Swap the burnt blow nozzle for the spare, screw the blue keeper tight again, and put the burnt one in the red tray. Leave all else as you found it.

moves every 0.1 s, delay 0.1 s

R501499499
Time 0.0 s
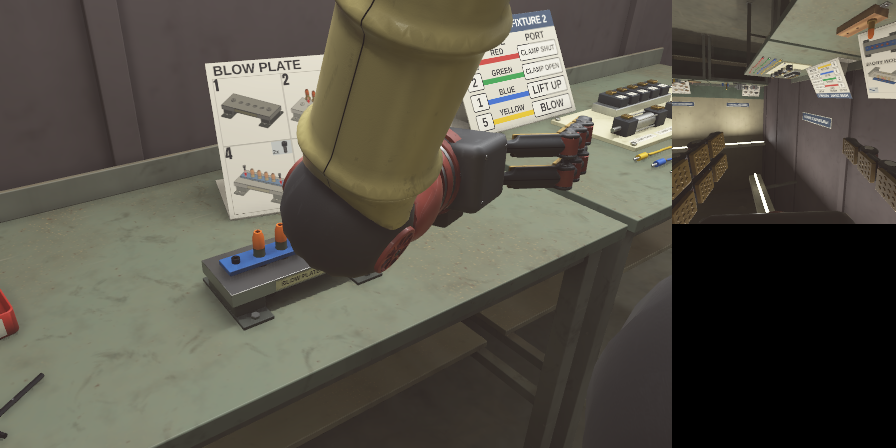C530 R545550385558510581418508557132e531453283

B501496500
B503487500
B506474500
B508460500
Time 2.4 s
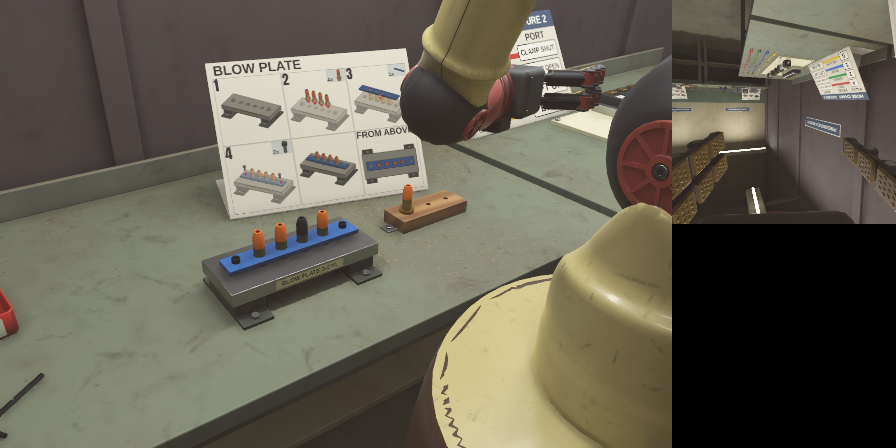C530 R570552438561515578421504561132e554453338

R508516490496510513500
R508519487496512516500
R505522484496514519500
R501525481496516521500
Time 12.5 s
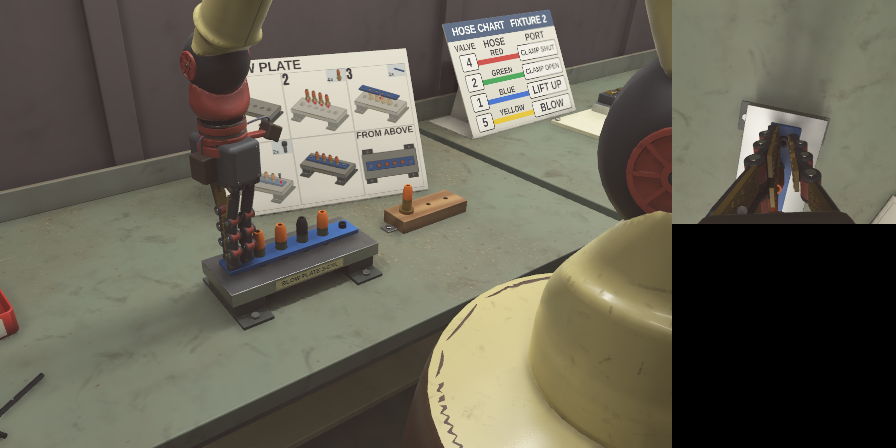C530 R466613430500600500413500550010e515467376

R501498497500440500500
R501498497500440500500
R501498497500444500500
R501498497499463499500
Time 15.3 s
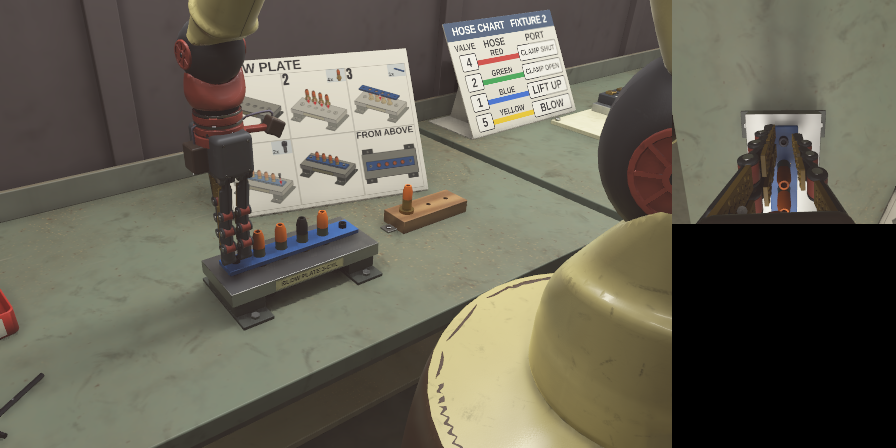C530 R465610429500600500460500592020e515466375

R501499499500560500500
R501498499500561500500
R502498499500561501500
R502498499500560501500
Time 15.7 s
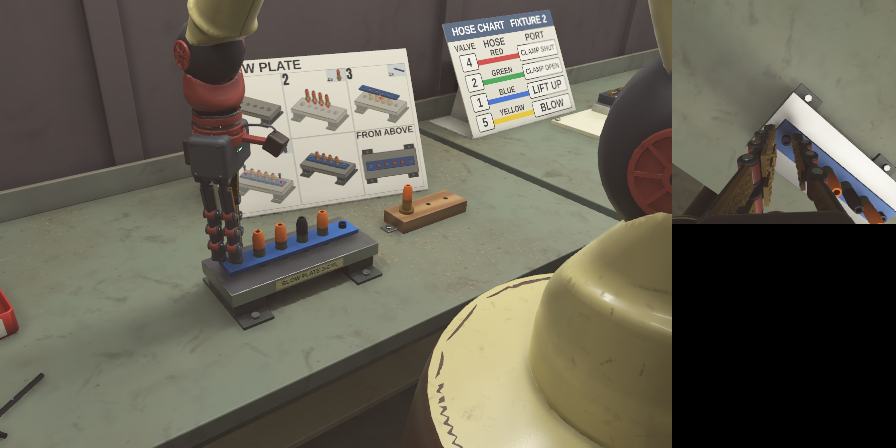C530 R465610429500600500543500590020e515465375

R502499499499560501500
R501499499499561500500
R501498500500561500500
R500498500500560500500
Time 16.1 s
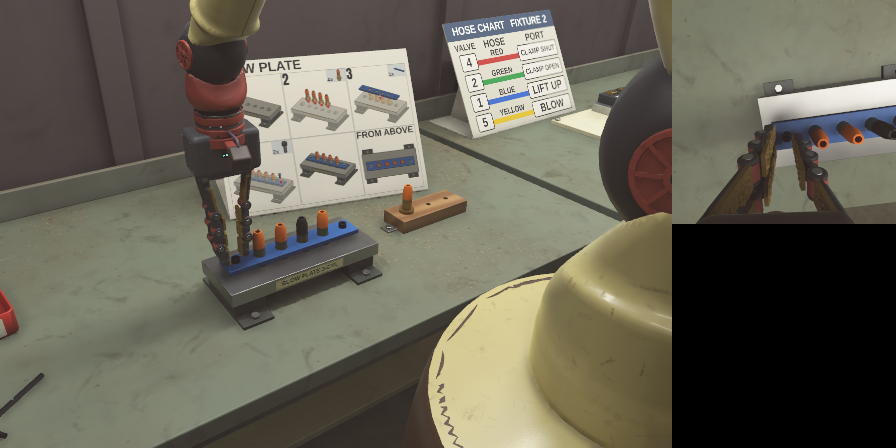C530 R465610429500600500596500527020e515465376

R501498499500560501500
R501499498500561501500
R501498499500561501500
R501498499500561500500
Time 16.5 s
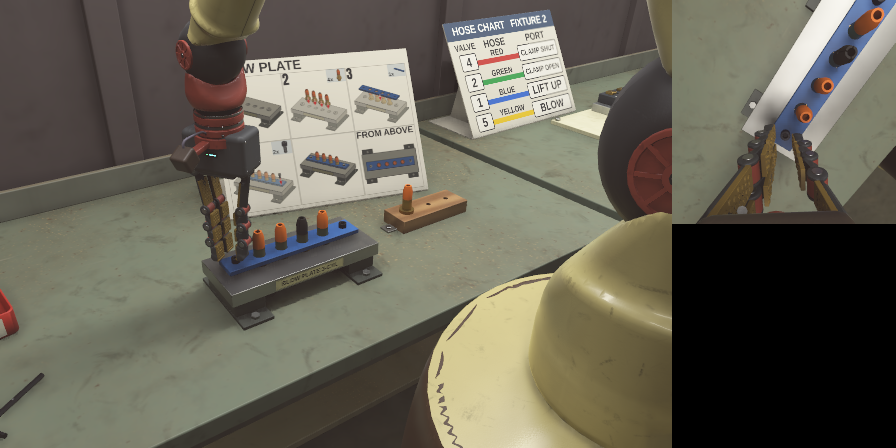C530 R465610429500600500584500446020e515465376

R501499499500560500500
R501499499500560500500
R500498499500560501500
R500498499500561501500
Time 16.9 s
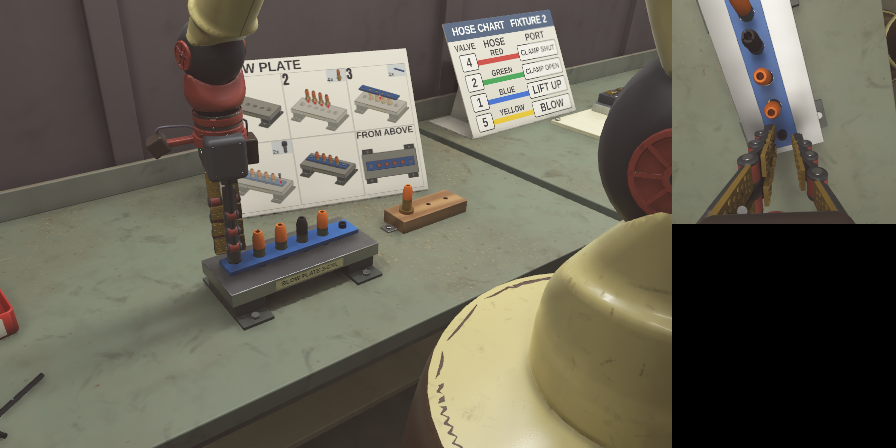C530 R465610429500600500515500401020e515465376

R501498500500558501500
R503500501500544500500
R504502502500529500500
R503505501500518500500
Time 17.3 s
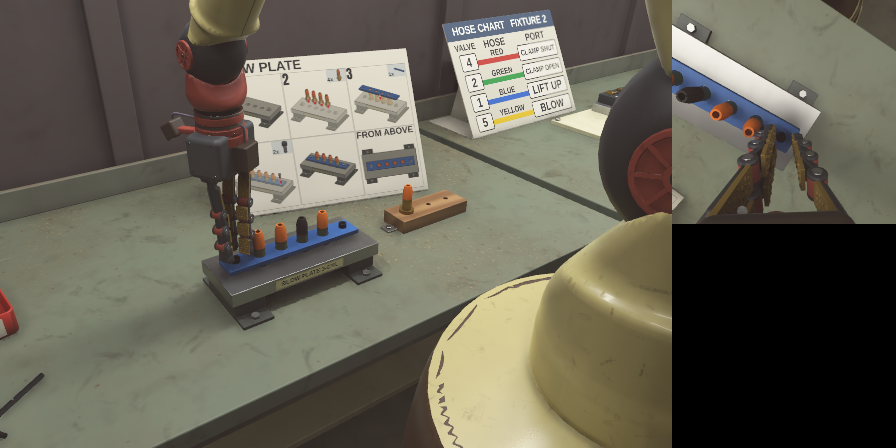C530 R465611429500600500452500412020e515465376

R502507501500512500500
R501505500500506500500
hold
hold
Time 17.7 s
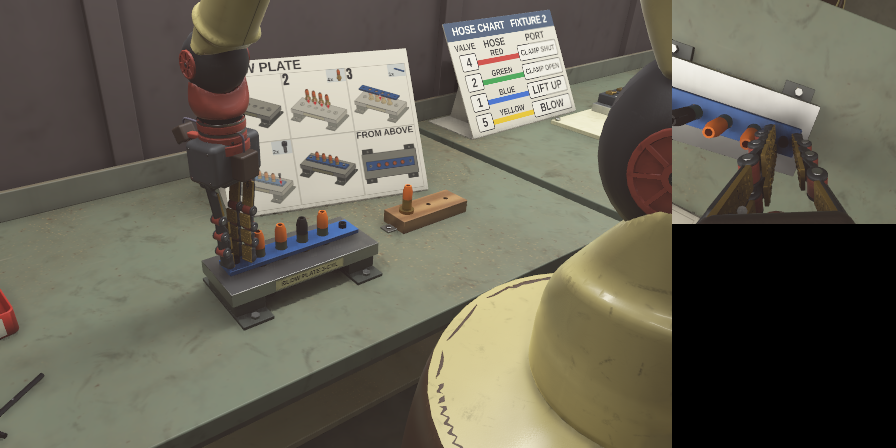C530 R465613430500600500443500418020e514466377

hold
hold
R501498499500500500480
hold
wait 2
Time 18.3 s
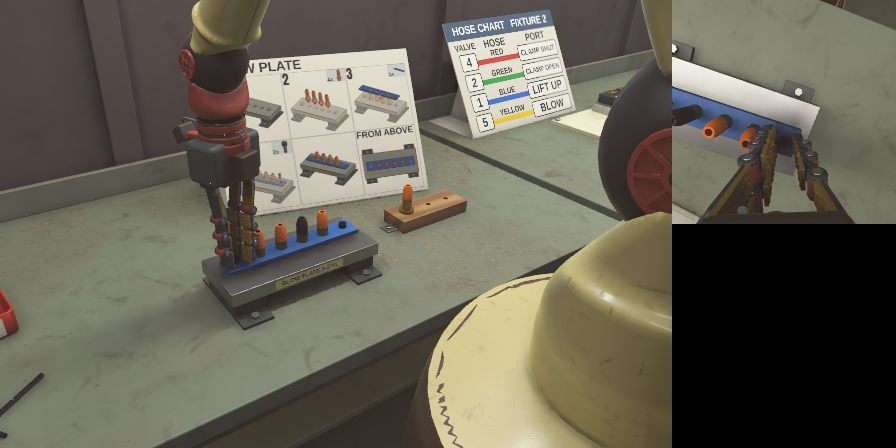C530 R466613429500600500443500418019e514466377

hold
hold
R501499499
hold
